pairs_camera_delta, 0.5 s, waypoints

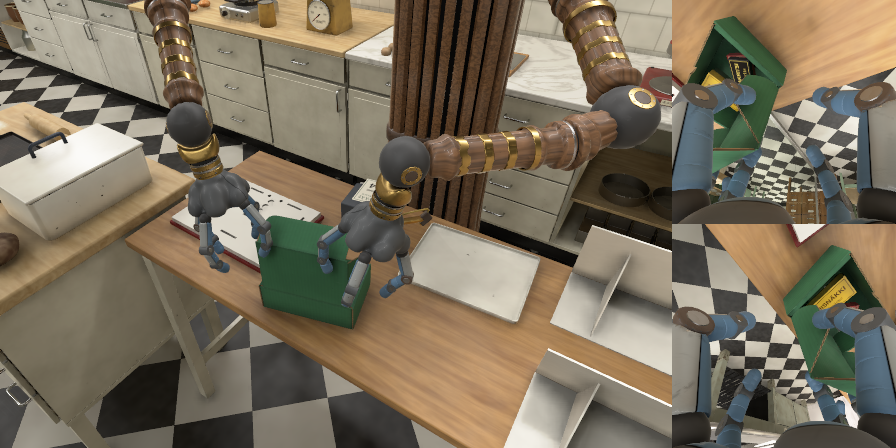R -208 52 991, 24 85 48, 89 2 -46, 101, tips 0 -61 179, 62 -1 179, -1 60 179, -61 0 179. L 42 108 914, -24 74 63, 92 38 -9, 102, tips 0 61 179, 61 1 179, 0 -61 179, -61 0 179. Base. Camera 863, -3 -76 -65

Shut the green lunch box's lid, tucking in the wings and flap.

R: position x=+23 y=+14 z=-18 rotation rx=-0.5 ry=-7.8 rz=-5.8 grip=+1 thumb thumb_x=+0 thumb_y=+0 thumb_z=+0 index index_x=-3 index_y=+3 index_z=+0 middle middle_x=+2 middle_y=+1 middle_z=+1 ring ring_x=+0 ring_y=+0 ring_z=+0 | L: position x=-32 y=+2 z=-2 rotation rx=-0.6 ry=+7.4 rz=+5.8 grip=+1 thumb thumb_x=+0 thumb_y=+0 thumb_z=+0 index index_x=-2 index_y=-4 index_z=-1 middle middle_x=+0 middle_y=-1 middle_z=+0 ring ring_x=+0 ring_y=+0 ring_z=+0 | base forward=+0 left=+0 turn_left=+0.0
